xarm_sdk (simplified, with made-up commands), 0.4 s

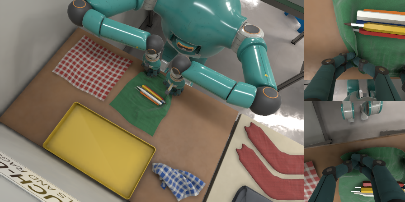R 343 -84 812, 0 -1 -100, 10 99 -1, 0, tips 0 0 140, 12 1 142, -12 -1 142. L 373 55 815, 2 3 -100, -10 -99 -3, 0, tips 0 6 142, 12 -6 144, -12 -6 144. Base. Camera 749 88 1669, -31 -10 -95, -48 87 7
right.set_servo_cartesian([342.5, -83.6, 812.1, -179.3, 0.3, 174.3])
right.set_gripper_position(0)
right.move_thumb(0.0, 0.3, 140.0)
right.move_index(11.5, 1.4, 142.0)
right.move_middle(-11.5, -0.5, 142.0)
left.set_servo_cartesian([372.9, 55.0, 814.9, -178.2, -0.8, -5.8])
left.set_gripper_position(0)
left.move_thumb(0.0, 5.6, 141.6)
left.move_index(11.5, -5.9, 144.1)
left.move_middle(-11.5, -6.5, 143.6)
base.move(0.0, 0.0, 0.0)

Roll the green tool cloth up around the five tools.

right.set_servo_cartesian([342.3, -83.6, 819.4, -179.3, 0.2, 174.3])
right.move_thumb(0.0, 18.5, 129.0)
right.move_index(11.5, -12.7, 135.7)
right.move_middle(-11.5, -13.5, 135.0)
left.set_servo_cartesian([372.9, 55.0, 811.7, -178.2, -0.8, -5.8])
left.move_thumb(0.0, -15.5, 128.5)
left.move_index(11.5, 11.9, 135.0)
left.move_middle(-11.5, 11.5, 135.4)
base.move(-0.1, 0.0, 0.0)
